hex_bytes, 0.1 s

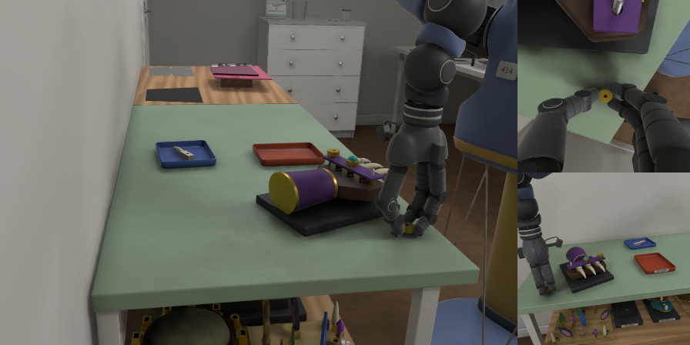R 266 380 812, 0 100 1, 86 0 51, 13, tips 0 -19 177, 15 16 178, -15 18 178. Camera 1225, 1 34 94, 100 -3 0

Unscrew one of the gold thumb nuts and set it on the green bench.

7FC80281C800800800FFF800800800800800800800800800
